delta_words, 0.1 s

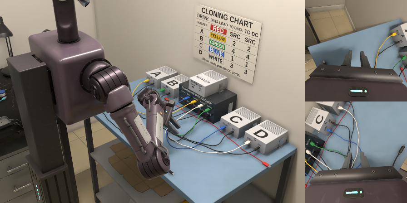R 95 887 1238, 60 80 2, -30 25 -92, 25. L -263 912 1683, 15 81 57, 96 -26 13, 25. Base. Camera 995, -1 52 86, 100 1 0

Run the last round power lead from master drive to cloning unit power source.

R left 12 down 15 near 53 tipaway 2 cw 11 tipleft 2 close 3 L left 38 down 10 near 30 tipnear 4 ccw 12 close 3
